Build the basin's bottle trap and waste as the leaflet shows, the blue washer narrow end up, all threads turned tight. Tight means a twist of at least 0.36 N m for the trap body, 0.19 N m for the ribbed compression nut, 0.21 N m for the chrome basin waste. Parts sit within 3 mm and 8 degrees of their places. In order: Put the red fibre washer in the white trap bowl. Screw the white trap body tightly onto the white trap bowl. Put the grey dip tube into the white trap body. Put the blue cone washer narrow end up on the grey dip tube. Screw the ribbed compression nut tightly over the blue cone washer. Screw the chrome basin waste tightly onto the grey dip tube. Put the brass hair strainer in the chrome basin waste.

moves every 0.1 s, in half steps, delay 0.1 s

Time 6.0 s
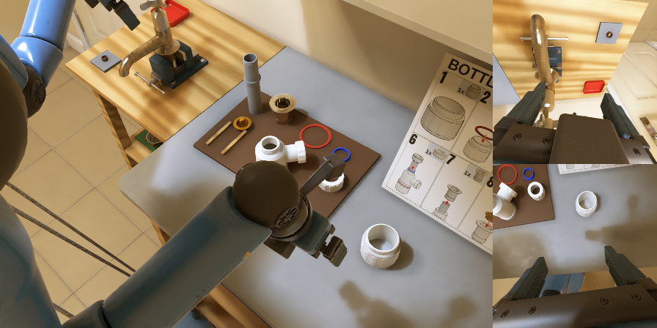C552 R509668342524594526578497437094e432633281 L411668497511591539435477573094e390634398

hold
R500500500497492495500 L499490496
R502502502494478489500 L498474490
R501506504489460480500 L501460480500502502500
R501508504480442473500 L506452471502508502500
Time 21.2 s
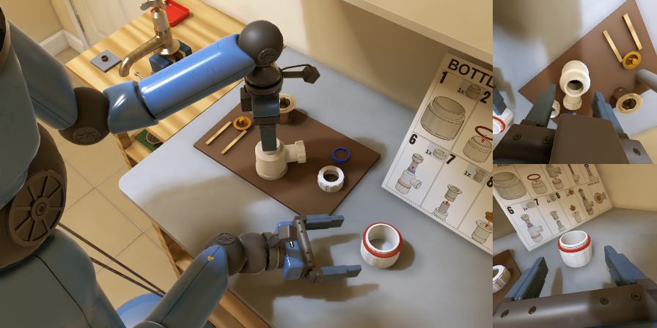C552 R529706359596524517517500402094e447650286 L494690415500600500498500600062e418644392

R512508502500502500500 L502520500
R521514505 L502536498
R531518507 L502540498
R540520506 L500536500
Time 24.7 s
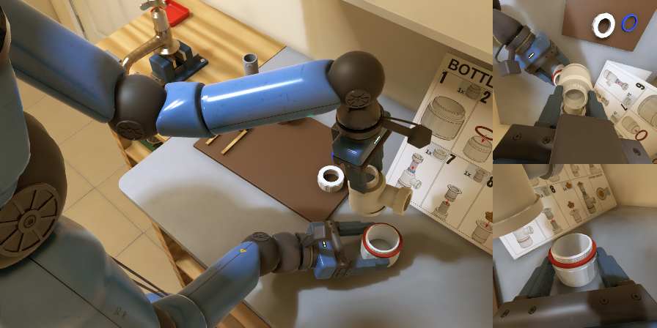C552 R544713361596524516516500401068e453650298 L537673371514599501564491576040e447628378

L535480453501522518500
L523486469500514512500
L511494483499508506500
hold
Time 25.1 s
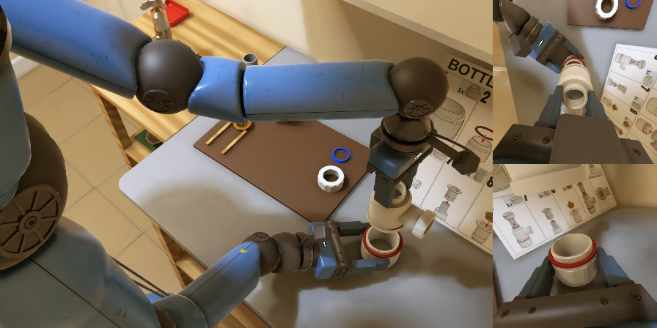C552 R544713361596524516517500401068e453650298 L544669362501600500575499567040e463609372

hold
hold
hold
R498498500
L500504498
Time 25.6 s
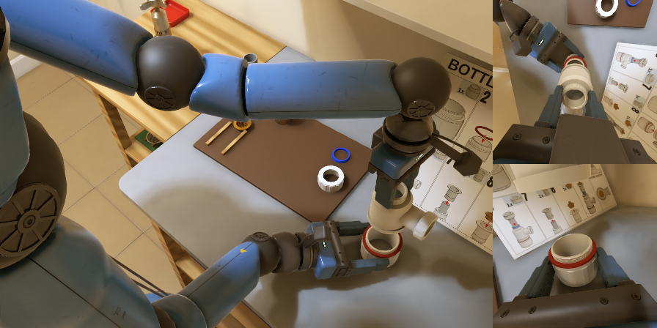C552 R544713361596524516517500401068e453650298 L544669362501600500575499566040e464607372

R500496502e495514491 L498512498e502510500
Re490526484 L498520500e502524500
Re489532482 L498526502e500530500
Re489534482 L500530500500500500500e502532500
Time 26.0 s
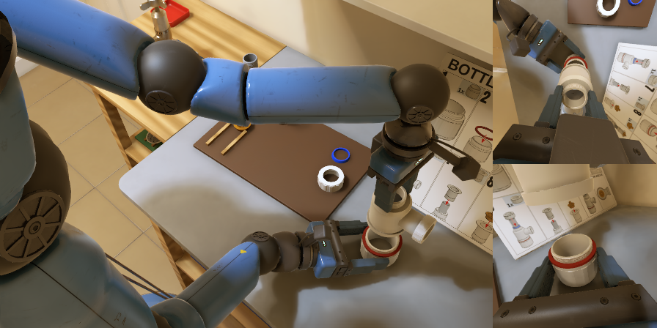C552 R544712362596525516517500401068e452653297 L544672361501600500575499566040e464610372

Re489538482 L500534500e502534500
Re489536482 L500532500e500536500
R500498500e490532486 L500528500e500532500
Re494528489 L500526500e500528500
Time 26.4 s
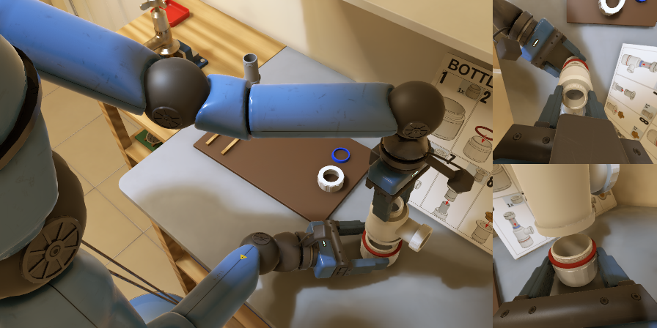C552 R544712362596525516517500401068e449661293 L544680362501600500575500566040e465617372

R500500500e495520493 L500520500e500520500
Re499512496 L498510500e500512500
hold
hold
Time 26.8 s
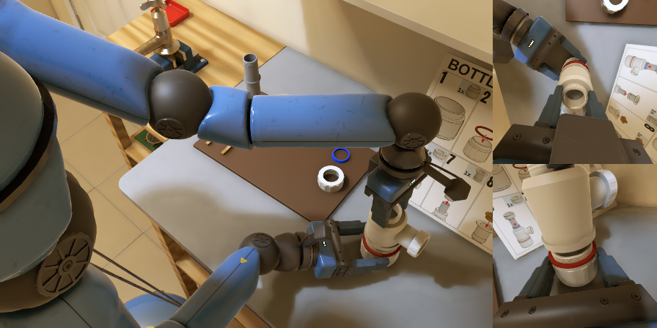C552 R544713362596524516517500401068e448665291 L544684362501600500575500566040e465622372

hold
hold
L500500500
L502504502500498500500
L502506502
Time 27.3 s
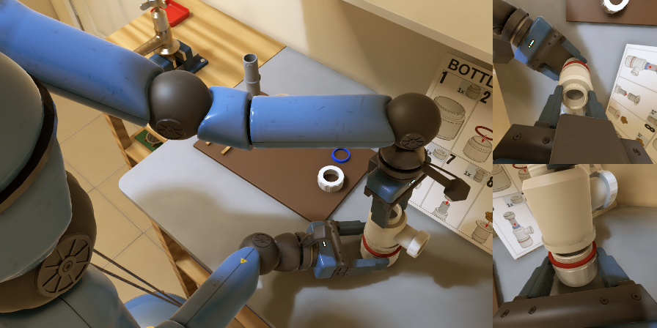C552 R544713362596524516517500401068e448665291 L544685362501600500575500566040e464622372

L502506500
L502508500
L500508500
L500508500
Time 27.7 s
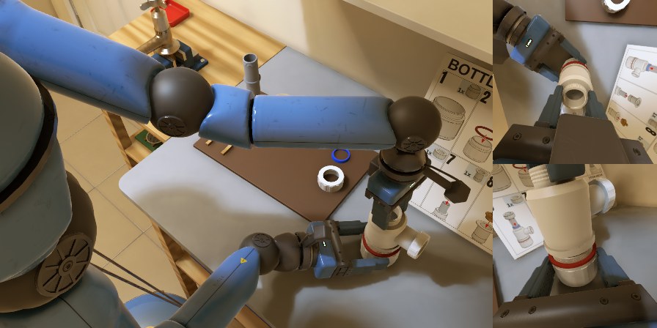C552 R544713362596524516517500401068e448665291 L545687362500600500575500567040e465620372

L498508500
L498506500
hold
hold
L500504500500528500500
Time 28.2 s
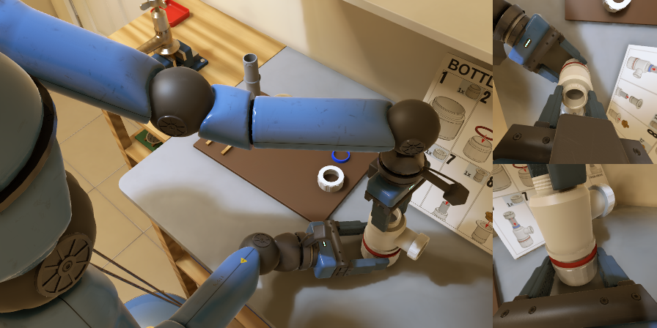C552 R544713362596524516517500401068e448665291 L544688362500600500575500567040e465620372

L500504500500558500500
L500504500500580500500
L500504500500596500500
L500504500500606500500
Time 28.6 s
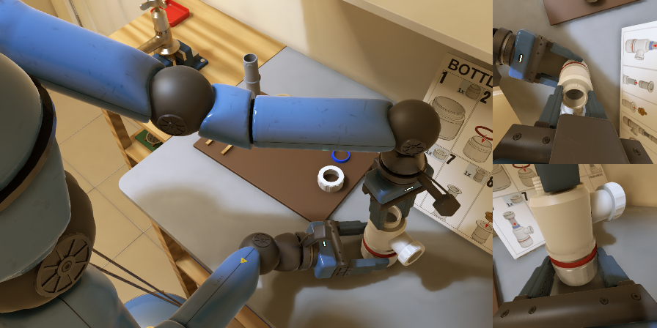C552 R544713362596525516517500401068e448665291 L545688362500600500594500535040e466620372

L500504500500608500500
L500504500500606500500
L500504500498606500500
L500504500498608500500
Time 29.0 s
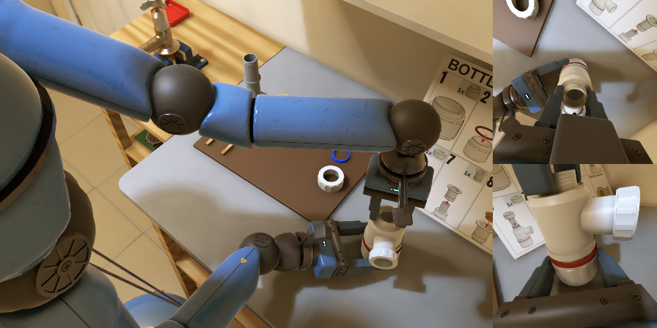C552 R544713362596525516517500401068e448665291 L544688362500600500590500457040e466619372

L500504500500608498500
L500504500500606498500
L500504500500606500500
L500504500498608500500
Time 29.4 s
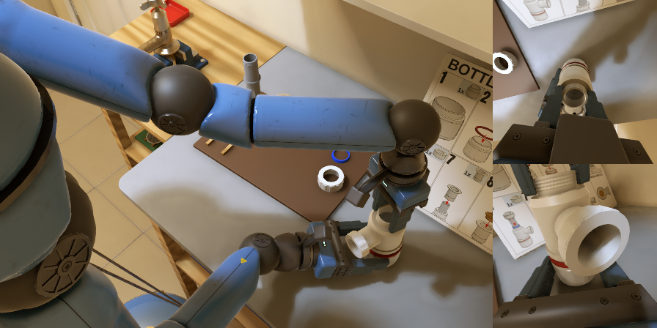C552 R544713362596525516517500401068e448665291 L544688362500600500531500405040e466619372

L500504500498608500500
L498504498500606500500
L498504498500606500500
L498504500498608500500
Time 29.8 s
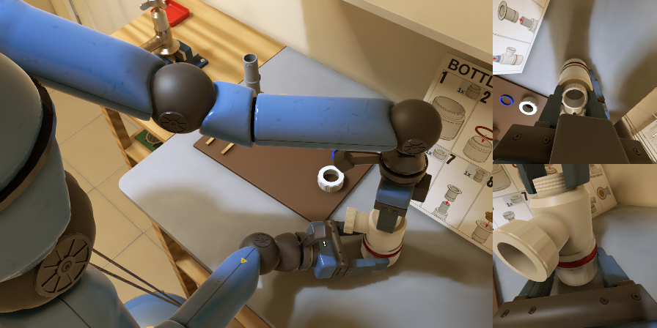C552 R544713362596525516517500401068e448665291 L544688362499600500453500412040e466619372

L498502500498608500500
L498502500500606500500
L498502500500606500500
L498502500500606500500
